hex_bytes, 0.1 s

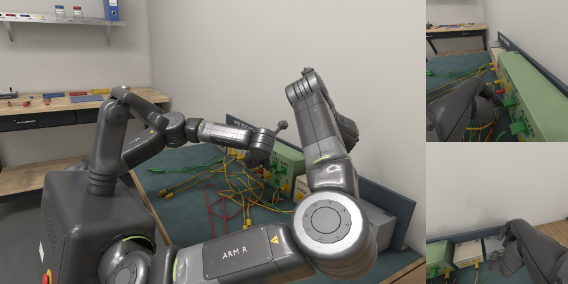R 316 258 668, 6 85 52, 99 0 -12, 14, tips 17 26 106, 17 67 108, 6 44 74, -10 41 66, -22 39 60. L 205 436 913, 49 82 30, 52 0 -85, 0, tips 13 -39 124, 17 -51 125, 6 -44 66, -10 -41 58, -22 -41 53. Base. Camera 531, 1 35 94, 100 -2 0

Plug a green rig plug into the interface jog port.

800800800800800800DB680080080080080080080080080080080080080080080081280B80A800800800FFF800800800800800800800800800800800800800800800800800800
